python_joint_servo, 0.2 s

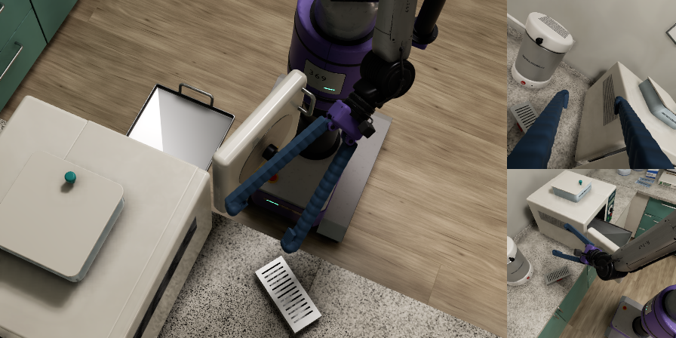R joints -24 11 137 -115 42 -70, 753 56 1228, 83 -29 -48, 1 -85 53, 132. Torso joints 202. Camera 1247 193 2652, -39 -13 -91, -41 91 4
arm.servo_j([-0.426, 0.199, 2.389, -2.014, 0.734, -1.215])
arm.gripper.move(0.132)
torso.move(0.202)

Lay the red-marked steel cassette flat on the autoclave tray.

arm.servo_j([-0.334, 0.224, 2.399, -2.252, 0.566, -1.145])
